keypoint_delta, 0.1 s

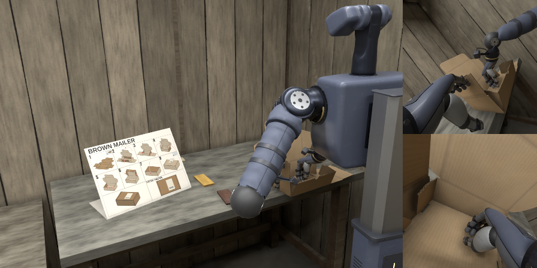R 439 703 1494, -17 99 -3, -35 -3 94, 8, tips 15 35 125, 21 59 126, 4 58 125, -12 60 122, -28 61 109. L 302 617 1338, 26 76 60, -30 65 -70, 86, tips 15 3 124, 21 -98 125, 4 -97 125, -13 -97 122, -28 -96 106. Base. Camera 1522, -1 30 96, 100 4 0

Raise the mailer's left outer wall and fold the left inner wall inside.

R500517502505499482496500506t500500500m499526508r500501501l500500500 L483533476498489525478488511t500494501i500505501m500501500r500502500l500501500 B500500500
